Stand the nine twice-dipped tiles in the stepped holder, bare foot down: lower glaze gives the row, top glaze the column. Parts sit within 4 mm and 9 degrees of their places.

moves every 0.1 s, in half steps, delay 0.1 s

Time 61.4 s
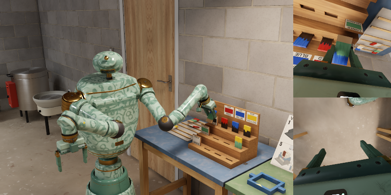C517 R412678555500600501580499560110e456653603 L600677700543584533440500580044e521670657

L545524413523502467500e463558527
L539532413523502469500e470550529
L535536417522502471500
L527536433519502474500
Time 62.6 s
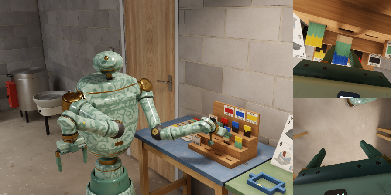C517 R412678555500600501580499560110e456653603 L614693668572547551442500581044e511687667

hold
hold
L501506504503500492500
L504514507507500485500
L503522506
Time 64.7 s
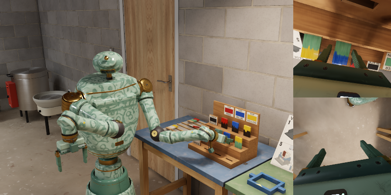C517 R412678555500600501580499560110e456653603 L615702669575540553442501581063e510691672

L456448497496504510500e472500488
L447432517488504517500e480504497
L453432550484504524500e500506508
L461446575481506529500e513502507
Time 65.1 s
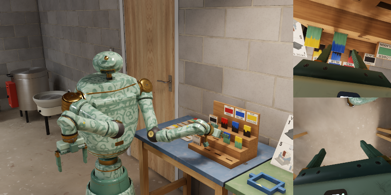C517 R412678555500600501580499560110e456653603 L607692669573547550444500583063e505692670

L466464593479504531500e516492496
L465478600481502529500
L461492604482502528500
L458500606482500528500
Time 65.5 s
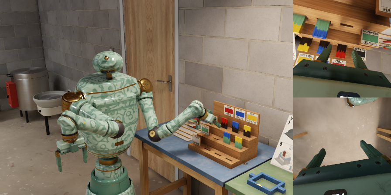C517 R412678555500600501580499560110e456653603 L599684687563567539447501585063e507691670

L458508606484498526500
L460512606485498525500e548478498
L462516605485498525500e559480507
L463520607485496525500e569470506
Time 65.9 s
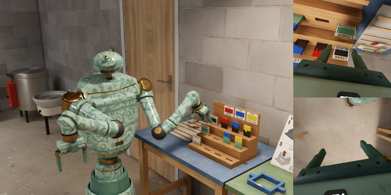C517 R412678555500600501580499560110e456653603 L591685708550581530447501585063e514686668

L466522607487496524500e576466513
L470522605485496522500e583468529
L476524605485496522500
L479526606487496521500
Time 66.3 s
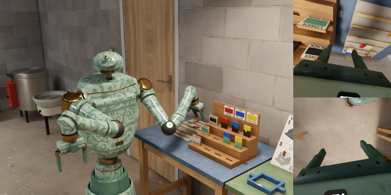C517 R412678555500600501580499560110e456653603 L584690730535591522446501584063e529680671

L483526607487496521500
L487524606488496519500
L492526607488498519500
L494526607488498519500
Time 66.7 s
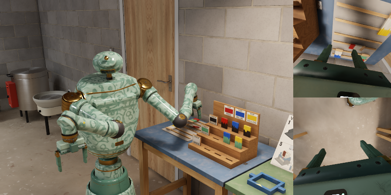C517 R412678555500600501580499560110e456653603 L581696753520597513444501583063e546675686

L500526608487496518500
L504524606488496517500e530488615
L507526606490498518500
L510526606491498517500
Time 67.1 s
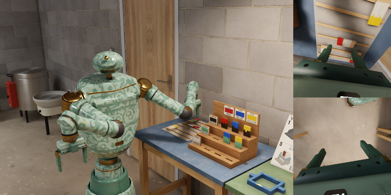C517 R412678555500600501580499560110e456653603 L581701772508600504442501582063e556671709

L513528604490496515500
L516530598491496514500
L516532584494498511500
L517530567497498508500
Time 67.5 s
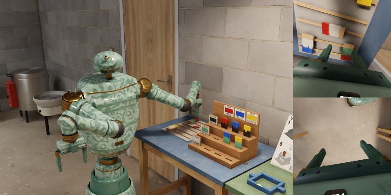C517 R412678555500600501580499560110e456653603 L583708796493600494441501580063e557666735

L514526541498498504500
L509518521
L504512510
L501504504503500500500
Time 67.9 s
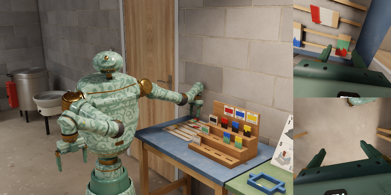C517 R412678555500600501580499560110e456653603 L586714805489599491440501580063e554661749

hold
hold
L499514501
L497528500
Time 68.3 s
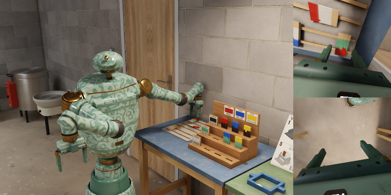C517 R412678555500600501580499560110e456653603 L586714806489599492440500580063e553662750

L497536500
L497536500
L497532500
L497526500
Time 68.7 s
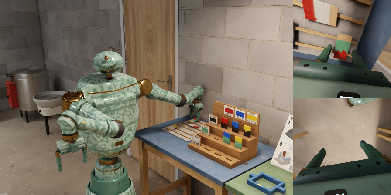C517 R412678555500600501580499560110e456653603 L586721806489599492440500580063e551664751

L499516501
L500510500
hold
hold
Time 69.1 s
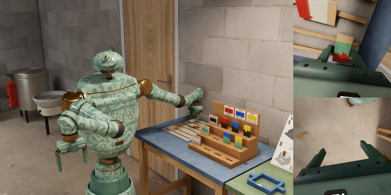C517 R412678555500600501580499560110e456653603 L586725806489599492440500580063e550666752

hold
L500500500500500500472
hold
hold
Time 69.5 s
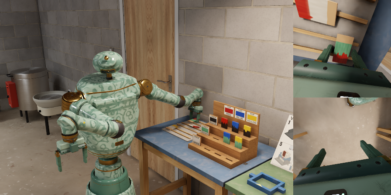C517 R412678555500600501580499560110e456653603 L586726806489599492440500580048e550666752

L499498501
L499488499
L497468494
L496446482503500497500
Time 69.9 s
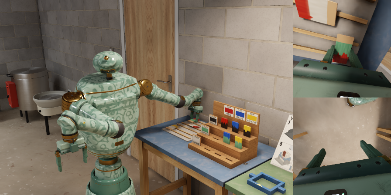C517 R412678555500600501580499560110e456653603 L586725806489599492440500580044e550666751

L497426462504500493500
L497420439507500490500e532508406
L495424422510500488500
L495434411510500485500
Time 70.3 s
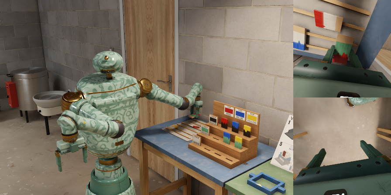C517 R412678555500600501580499560110e456653603 L586713800493600495440500580044e556667737

L497440407510500485500
L497446404510500485500
L498450402512498483500
L500454401512498483500
